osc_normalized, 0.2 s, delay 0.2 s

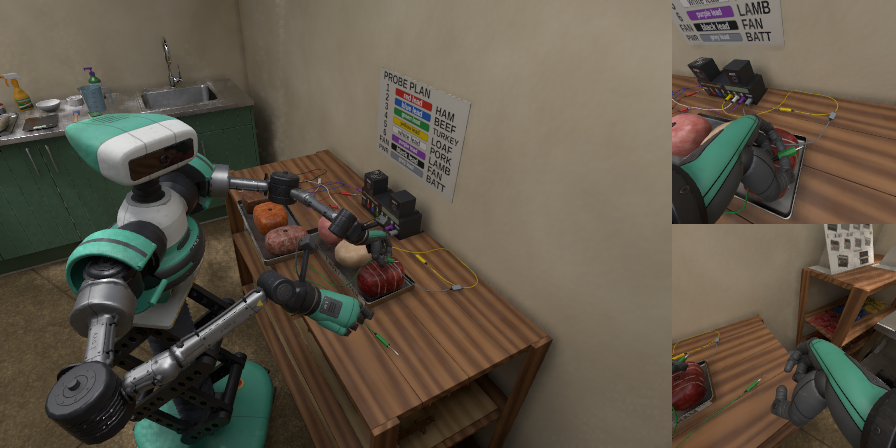R 540 -215 241, 18 56 -80, 94 -35 -3, 11, tips 17 28 106, 17 66 108, 6 44 74, -10 40 66, -21 39 60. L 648 69 141, 41 -23 -88, -38 -92 6, 0, tips 19 -35 105, 19 -56 108, 6 -45 62, -10 -43 56, -22 -42 51. Base. Camera 535 -826 905, -3 82 -57, 100 4 0

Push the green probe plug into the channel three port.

[0.000, 0.000, 0.000, 0.000, 0.000, 0.000, 0.76, 0.000, 0.000, 0.000, 0.000, 0.000, 0.000, 0.000, 0.000, 0.000, 0.000, 0.000, 0.000, 0.000, 0.000, 0.000, -0.034, 0.300, 0.004, -0.074, 0.000, 0.179, 1.00, 0.000, 0.000, 0.000, 0.000, 0.000, 0.000, 0.000, 0.000, 0.000, 0.000, 0.000, 0.000, 0.000, 0.000, 0.000, 0.000, 0.000, 0.000]
